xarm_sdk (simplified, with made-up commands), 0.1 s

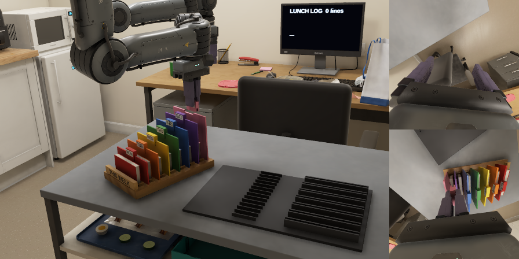R 336 -4 1052, 0 -1 -100, -95 -31 0, 11. L 555 350 1087, 0 0 -100, 0 100 0, 94. Base. Camera -128 -1056 1410, 38 85 -36, 91 -42 -4
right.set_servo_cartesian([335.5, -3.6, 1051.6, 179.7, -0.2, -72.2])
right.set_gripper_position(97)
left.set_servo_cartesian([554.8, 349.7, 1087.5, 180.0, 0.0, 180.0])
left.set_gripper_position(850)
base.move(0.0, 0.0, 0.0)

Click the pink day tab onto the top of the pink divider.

right.set_servo_cartesian([344.9, 33.3, 1052.3, 179.9, -0.1, -73.7])
right.set_gripper_position(0)
left.set_servo_cartesian([554.6, 349.9, 1087.6, 180.0, 0.0, 180.0])
